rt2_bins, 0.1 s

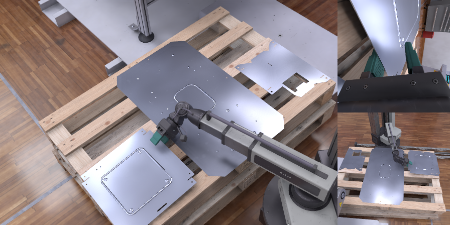R 642 -290 419, 71 51 -48, 39 28 88, 42. Base. Camera 500 749 1978, 4 -61 -79, -99 5 -9

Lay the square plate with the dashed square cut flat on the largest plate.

0 128 128 128 128 128 128 173 128 128 128
